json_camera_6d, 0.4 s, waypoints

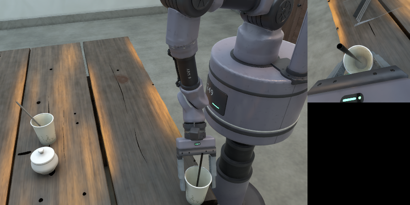R 133 248 833, 6 100 6, -99 7 -8, 81. Camera 1517, 0 -81 -59
{"arm": {"position": [0.133, 0.248, 0.833], "rotation": [0.083, 0.056, -0.995, -0.995, 0.067, -0.079], "gripper": 0.081}}

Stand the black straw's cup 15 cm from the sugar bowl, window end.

{"arm": {"position": [0.133, 0.245, 0.830], "rotation": [0.083, 0.057, -0.995, -0.995, 0.066, -0.079], "gripper": 0.079}}
